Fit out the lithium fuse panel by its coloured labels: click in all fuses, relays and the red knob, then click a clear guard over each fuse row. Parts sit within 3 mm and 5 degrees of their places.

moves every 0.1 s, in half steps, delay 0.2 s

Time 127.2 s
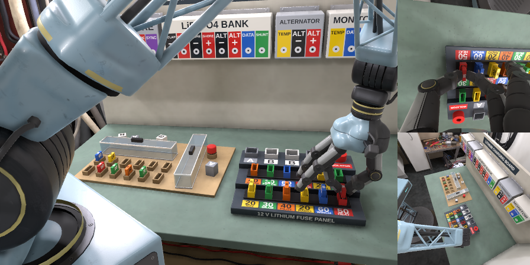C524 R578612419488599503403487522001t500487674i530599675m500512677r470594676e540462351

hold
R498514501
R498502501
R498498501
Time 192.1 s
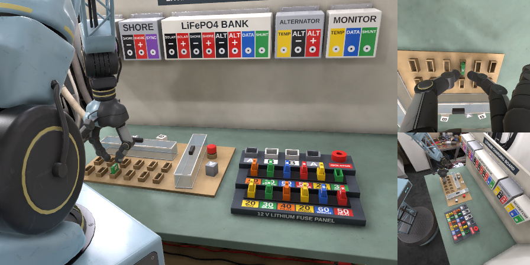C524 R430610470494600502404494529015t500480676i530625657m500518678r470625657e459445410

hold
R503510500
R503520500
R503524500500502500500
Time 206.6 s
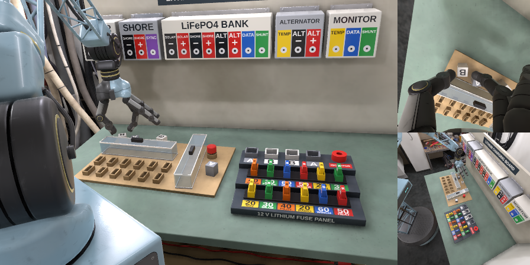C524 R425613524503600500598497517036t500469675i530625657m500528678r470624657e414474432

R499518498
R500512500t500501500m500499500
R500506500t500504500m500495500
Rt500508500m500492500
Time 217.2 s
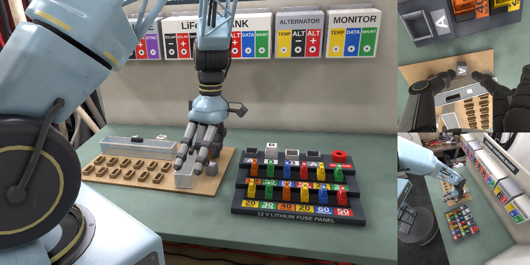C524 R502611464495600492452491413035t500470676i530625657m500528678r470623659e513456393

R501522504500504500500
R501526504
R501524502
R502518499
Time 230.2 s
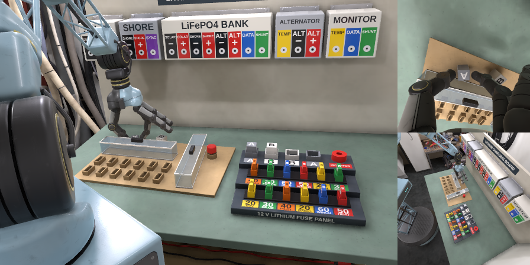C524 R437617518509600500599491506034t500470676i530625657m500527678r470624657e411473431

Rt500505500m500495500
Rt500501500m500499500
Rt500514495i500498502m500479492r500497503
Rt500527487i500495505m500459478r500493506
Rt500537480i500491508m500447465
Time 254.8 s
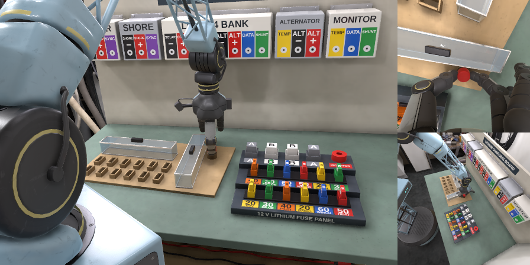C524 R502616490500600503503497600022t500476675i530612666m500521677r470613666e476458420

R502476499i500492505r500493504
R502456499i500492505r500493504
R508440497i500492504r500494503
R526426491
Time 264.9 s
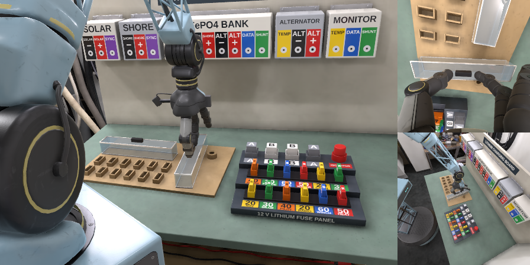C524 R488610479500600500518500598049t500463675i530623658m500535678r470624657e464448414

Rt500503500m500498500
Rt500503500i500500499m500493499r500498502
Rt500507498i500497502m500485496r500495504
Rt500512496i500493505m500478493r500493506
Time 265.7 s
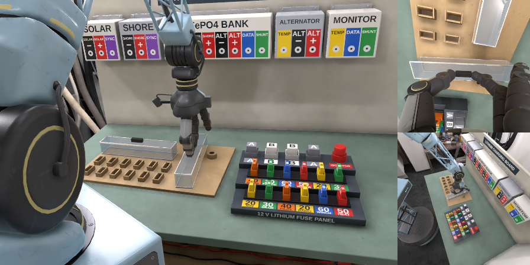C524 R488610479500600500518500598035t500469675i530612667m500527677r470616664e464449414

R500502500t500513497i500497502r500492505
R500500500i500497502r500492505
R500492500i500497502r500492505
R500478500r500492504
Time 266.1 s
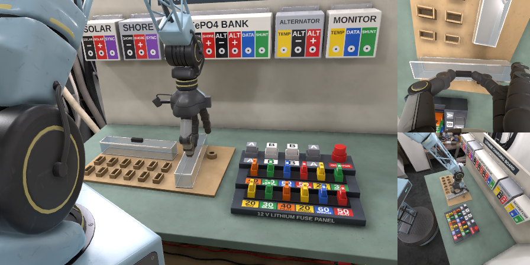C524 R488610479500600500518500598034t500470675i530609669m500527677r470608669e464449414

R503456498r500492504
R508440491500498500500r500493504
R526430478500490500500
R547430462500480500500
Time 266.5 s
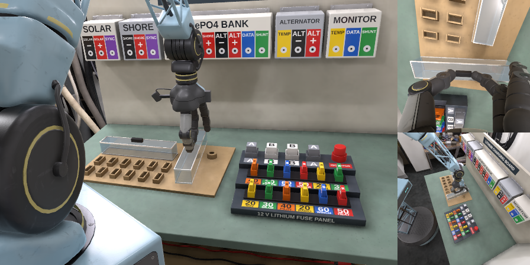C524 R488604479500600500518500598034t500470675i530607671m500527677r470598674e463446411

R566440445500464500500
R576456435498450501500
R584472432498442501500
R586484428498442501500e549482448
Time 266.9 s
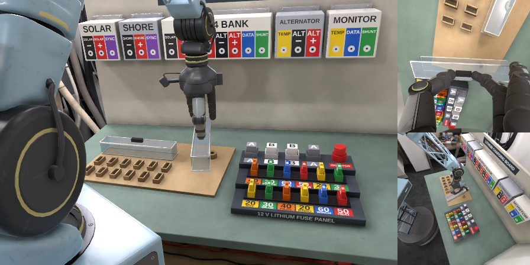C524 R498591470500600500500500600034t500470675i530607671m500527677r470595677e467438400

R586490428500442500500e547488452
R585496426500440500500e548490454
R587498426500440500500
R587500426500442500500
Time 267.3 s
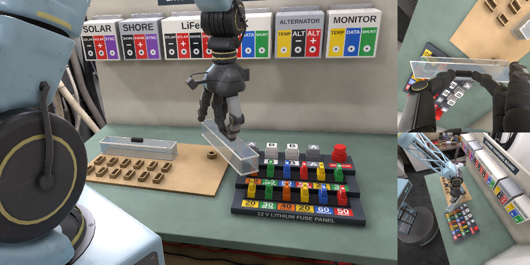C524 R515588456500600500459500591034t500470675i530607671m500527677r470595677e477434388

R586500428499442498500
R586500428499442498500
R586500428500442500500
R584504429500444500500
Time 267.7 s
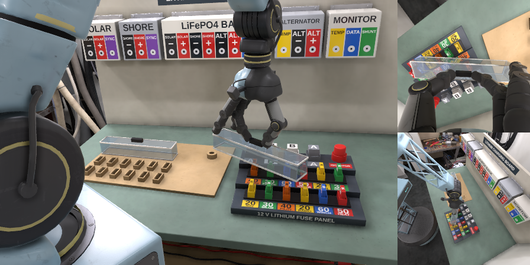C524 R535588439500600500422500563034t500470675i530607671m500527677r470595677e490433376

R573514440500450500500
R553522455499458498500
R531526474499472498500
R515524486499482498500
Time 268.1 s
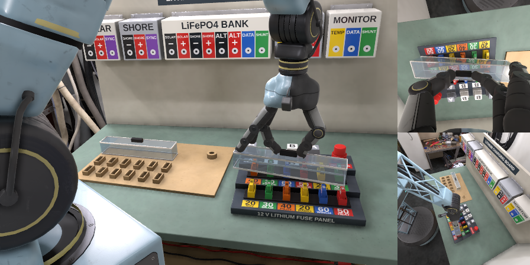C524 R548590428500600500406500535034t500470675i530607671m500527677r470595677e498434369

R503516498500492500500
hold
R500498500500500500500
hold
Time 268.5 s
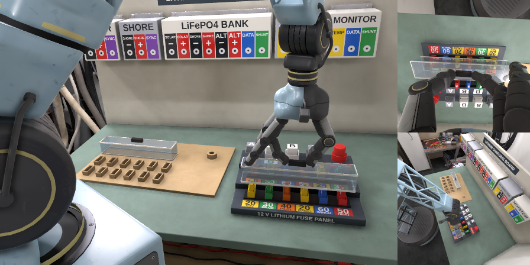C524 R552594425500600500403500524034t500470675i530607671m500527677r470595677e504437368

hold
R500506497
R499512496
R499518496500498500500
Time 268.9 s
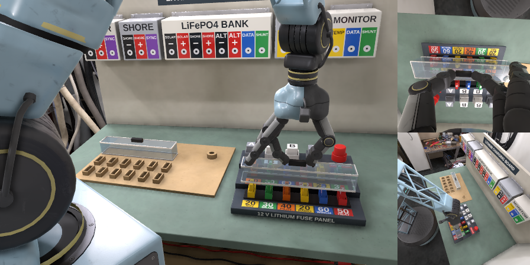C524 R552595425500600500403500524034t500470675i530607671m500527677r470595677e504437369

R499518498
R499518498
R500518500
R500516500
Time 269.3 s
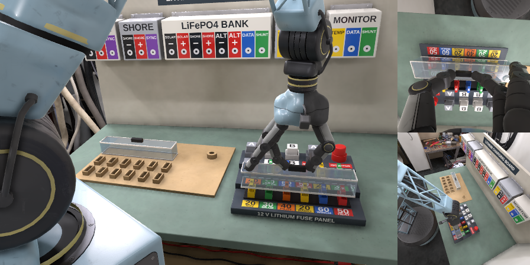C524 R551598424500600500403500523034t500470675i530607671m500527677r470595677e506439370

R500516500
R499518498
R500518500
R500510500
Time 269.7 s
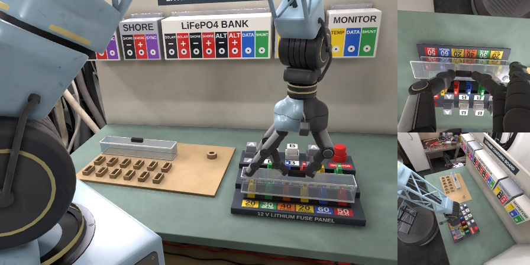C524 R551602424500600500403500523034t500470675i530607671m500527677r470595677e508440371

R500502500
hold
hold
hold
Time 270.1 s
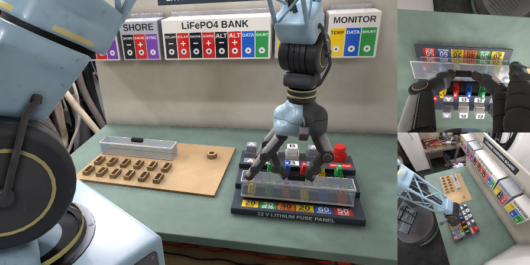C524 R551604424500600500403500523034t500470675i530607671m500527677r470595677e509441372

R500510500
R500522500
R500534500
R500534500
R498532497
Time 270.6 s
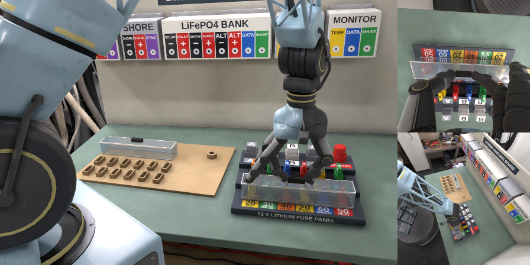C524 R552606425500600500403500523034t500470675i530607671m500527677r470595677e510442373

R498528497
R498514497
R498502497
R498500497e498500501
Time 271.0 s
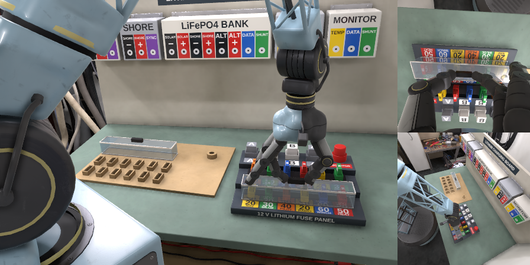C524 R552607425501600500403501523034t500470675i530607671m500528677r470595677e510443374

hold
hold
hold
R499496498
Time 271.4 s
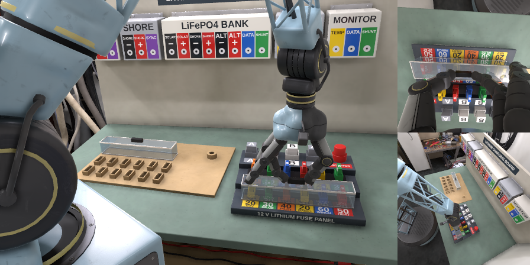C524 R551606425500600500403500523034t500470675i530607671m500527677r470595677e509442374

R499494498
R500494497
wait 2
Rt500510497m500485495
Rt500503499m500495499
Rt500499500m500501500
hold
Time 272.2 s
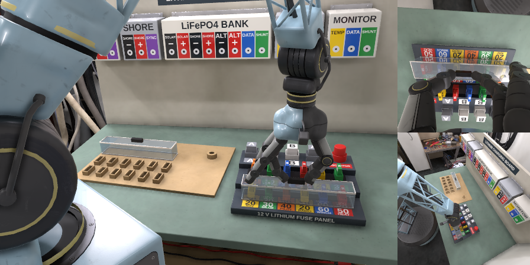C524 R552606425500600500403500523035t500470676i530607671m500528678r470595677e509442374

R499498498t500499500
Rt500499500m500500499
Rt500496500m500503500
Rt500493500i500506496m500506500r500510495
Rt500494500i500510493r500517491
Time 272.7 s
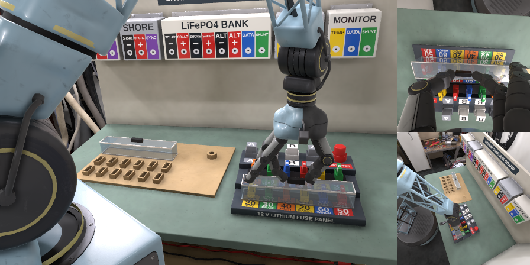C524 R551606425500600500403500523038t500468676i530607671m500529678r470595677e509442374

Rt500497500i500513490r500517490
Ri500510492r500515490
Ri500509493r500511491
R500498500i500508493r500512491
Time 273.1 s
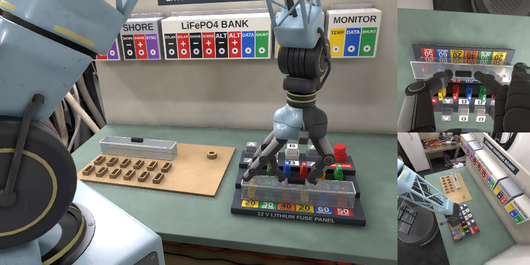C524 R551606425500600500403500523049t500463676i530616664m500535678r470610668e509442374

R500486500i500505496
R497474502i500503497r500506495
R478470514
R457474530i500501499
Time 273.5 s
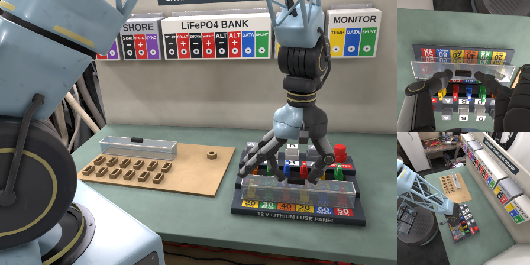C524 R551604425500600500403500523049t500463676i530624657m500535678r470623658e508441373

R433484548500502500500i500504496
R416494558
R407498566500502500500i500504496
R403500568
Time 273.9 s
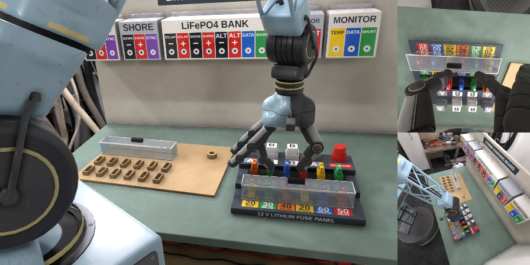C524 R542600432500600500403500524049t500463676i530622659m500535678r470625657e501438376

R405500567500502500500
R405500567
R405500567
R403500568501502502500
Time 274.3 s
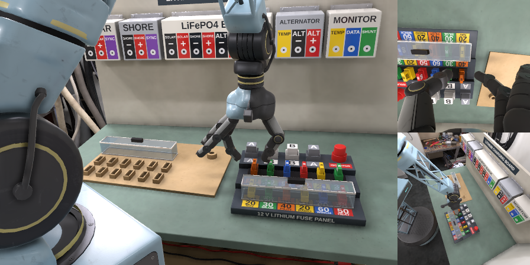C524 R525600444501600500403501525049t500463676i530622659m500535678r470625657e494438382

R405500567
R405500567500502500500e451508545
R405500567e449510546
R403500568500502500500e453512543
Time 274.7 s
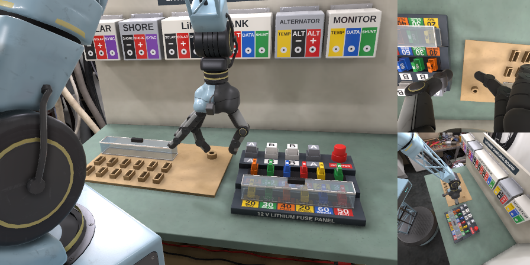C524 R505600457500600500403500526049t500463676i530622659m500535678r470625657e485438391

R405500567e457514540
R405500567501502502500e456516541
R403500568
R405500567
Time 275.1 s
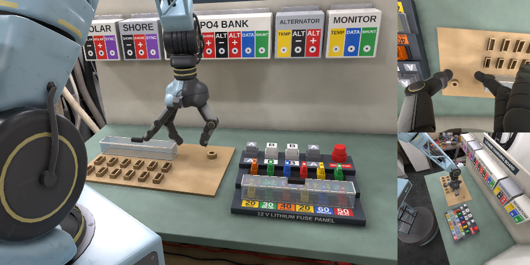C524 R486600471501600499404501527049t500463676i530622659m500535678r470625657e475441400

R405500567
R405500567500502500500
R403500568
R407502566501502502500
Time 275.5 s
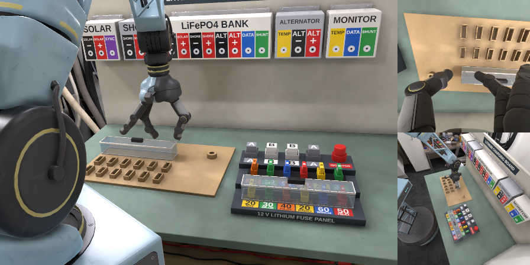C524 R464600487500600500404500528049t500463676i530622659m500535678r470625657e464446411

R421504557
R438510544
R460516527
R478518514502502499500
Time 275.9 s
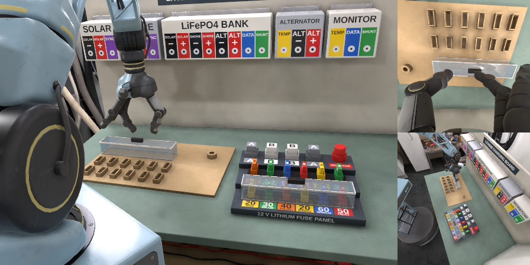C524 R447600499500600499404500529049t500463676i530622659m500535678r470625657e456451418

R494512505
R498504501
hold
hold
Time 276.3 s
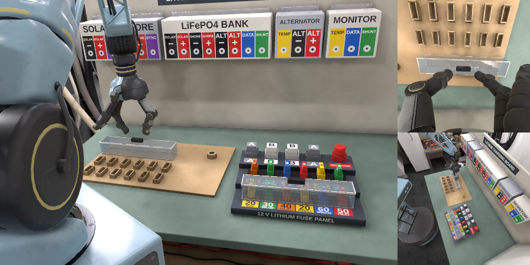C524 R442603502501600500405501530049t500463676i530622659m500535678r470625657e454454421

R500500500
R500506500
R500518497
R500526497500498500500
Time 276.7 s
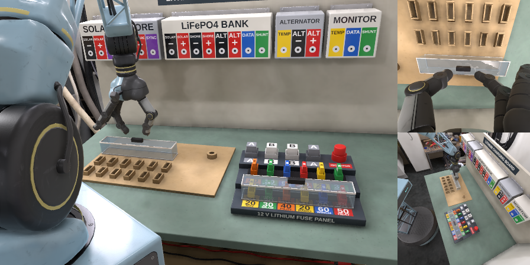C524 R442603502500600500405500530049t500463676i530622659m500535678r470625657e454454421

R499526498
R500522500
R500516500
R500510500
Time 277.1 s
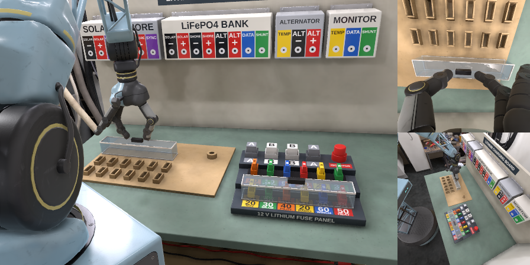C524 R442609502500600500404500529049t500463676i530622659m500535678r470625657e454456423

R500504500
hold
Rt500501500i500503497m500499500
Rt500505500m500496500
Rt500508500m500492500
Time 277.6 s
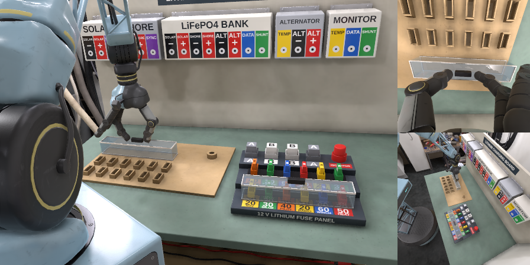C524 R442609502500600500404500529049t500463676i530622659m500535677r470625657e454457424

Rt500504500i500503497m500498500
Rt500506499i500502498m500492499r500497502
Rt500512497i500498502m500484496r500493506
Rt500515496i500494505m500478494r500493506
Ri500492506r500492506
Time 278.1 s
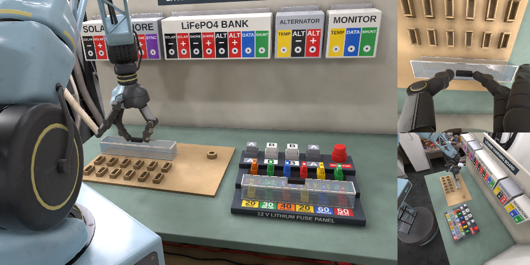C524 R442610502501600500404501529040t500467676i530621661m500530677r470623658e454457424

Rt500514496i500492506m500480494r500492506
Ri500493505r500492506
R502500499i500494504r500492505
R502492499i500495503r500492505
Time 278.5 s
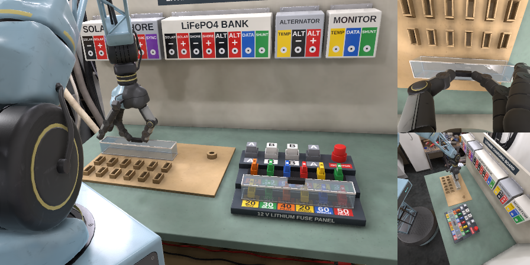C524 R442610502501600500404501529035t500469675i530613667m500527677r470615665e454457424

R502478499i500496503r500492505
R502458499i500496502r500492505e499476478
R509440496r500492505e501468469
R526426485i500499500r500494503e512458456
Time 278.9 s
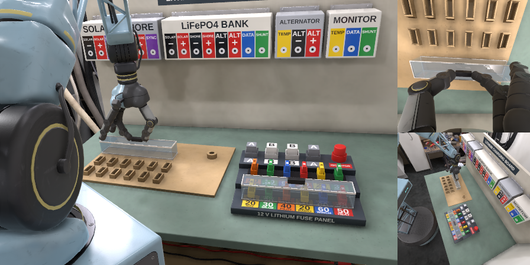C524 R442608502501600500404501529034t500470675i530607671m500527677r470606671e454456423

R549422475i500497501e523452448
R571430464498500501500i500495502m500480493e533454445
R583446457r500498501e539460445
R592462453498498501500i500494503r500497501e541468449
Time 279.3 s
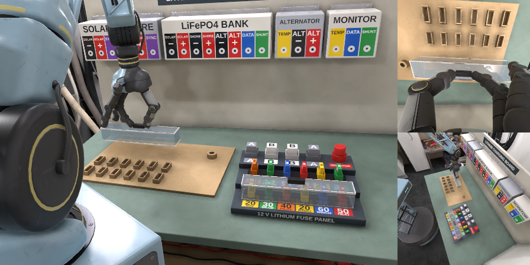C524 R447595499501600500404500529034t500470675i530604672m500527677r470598675e456448414

R597472449
R600482450
R600486450500498500500
R601492448
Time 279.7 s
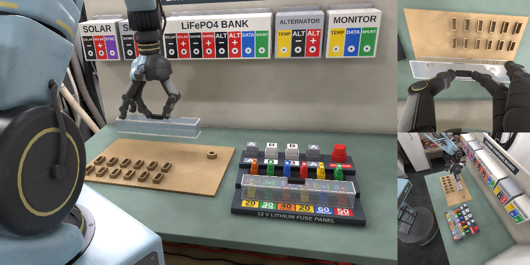C524 R468585489500600500404500528034t500470675i530596676m500527677r470594676e467439401

R601494448
R600498450
R600500450499498498500
R600500450
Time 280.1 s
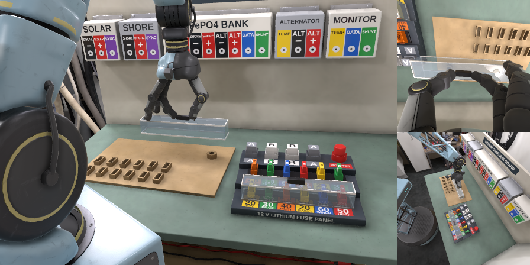C524 R486584480500600500404499527034t500470675i530596676m500527677r470594676e473437395

R600498450
R600498450500498500500
R600500447e534498475
R600500447
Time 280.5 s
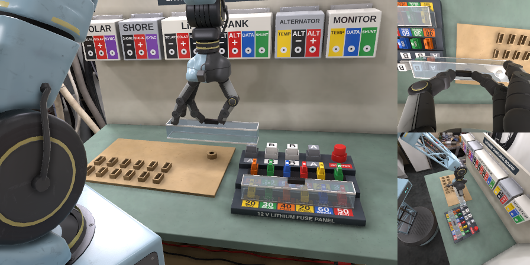C524 R506584469500600500403500526034t500470675i530596676m500527677r470594676e481436389

R600500450499498498500
R600498450
R601500448
R600500450
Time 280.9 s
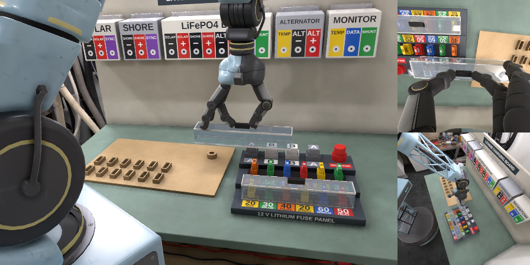C524 R529584458500600500403500524034t500470675i530596676m500527677r470594676e491436382

R595504450500498500500
R583514457
R563522467
R538526481
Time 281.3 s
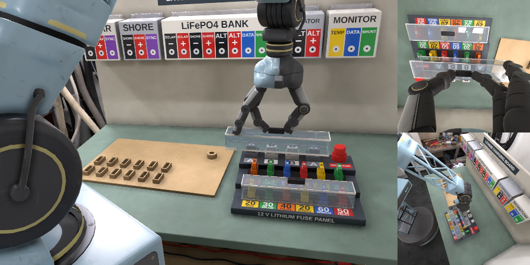C524 R549585447499600500403499523034t500470675i530596676m500527677r470594676e500439378

R517524492
R505516496
hold
hold
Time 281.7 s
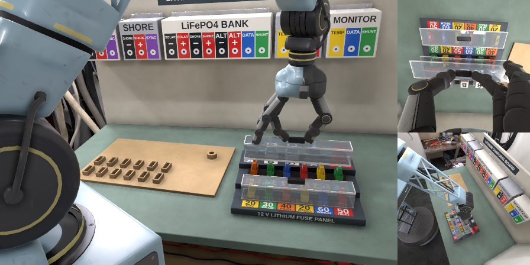C524 R556590444499600500403499523034t500470675i530596676m500527677r470594676e505441378

hold
hold
R500506500500498500500
R499512498
R499520498
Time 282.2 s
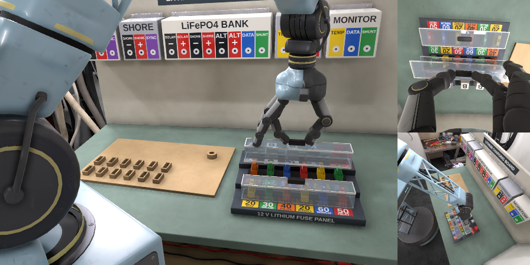C524 R556590444500600500403500523034t500470675i530596676m500527677r470594676e504441378

R500520500
R500520500
R500518500
R499518498
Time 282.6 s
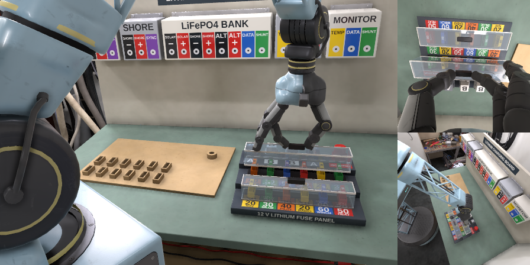C524 R556594444500600500403500523034t500470675i530596676m500527677r470594676e506443380

R499518498499500498500
R500518500
R500516500
R502510499
